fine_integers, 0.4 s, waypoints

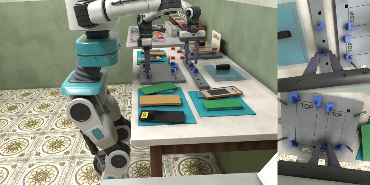R 277 -9 39, 0 0 -100, 2 -100 0, 23. L 521 82 40, 0 0 -100, -100 -1 0, 38. Base. Camera 247 -1225 437, -2 92 -40, 100 0 -5
27684,-886,3863,31409,245,53,2346,52099,8172,4004,22353,-22064,15,3845,0,0,0

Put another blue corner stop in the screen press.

27669,-890,3080,31387,231,33,1764,52098,8173,2976,22358,-22071,31,3845,8,-5,3
